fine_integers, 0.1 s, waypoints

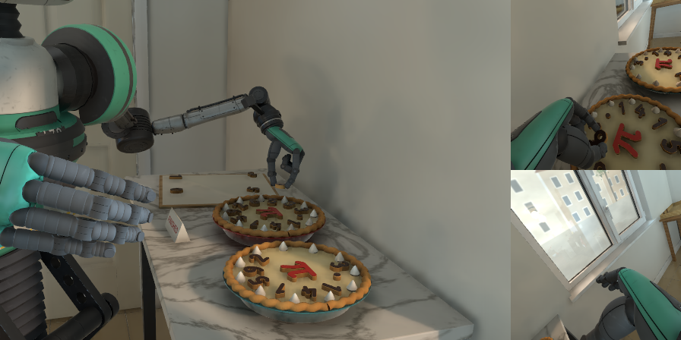R 420 -284 327, 35 85 -39, 93 -35 7, 96, tips 15 -12 123, 21 106 124, 4 106 125, -13 107 122, -28 104 102. L 340 506 112, -5 -34 -94, -100 9 2, 10, tips 15 -30 124, 15 -66 125, 6 -44 63, -10 -42 57, -21 -41 52. Base. Camera 704 -654 473, -34 90 -27, 93 36 3
41965,-28409,32675,-18005,-13052,-12570,9600,1495,-1202,12307,2111,10564,12424,395,10632,12533,-1254,10667,12163,-2813,10436,10223,33975,50579,11173,19296,-21032,3204,985,1535,-3029,12444,1509,-6581,12543,622,-4445,6338,-963,-4175,5697,-2144,-4129,5183,0,0,0

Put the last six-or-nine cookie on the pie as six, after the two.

42034,-28486,32636,-18005,-13043,-12582,9600,1492,-1200,12307,2112,10562,12425,393,10631,12533,-1256,10666,12164,-2814,10435,10224,38251,39367,11173,23312,-17415,3880,0,1436,-3629,12244,1598,-5879,12390,620,-4451,6337,-1063,-4275,5597,-2064,-4022,5305,-54,-14,-4
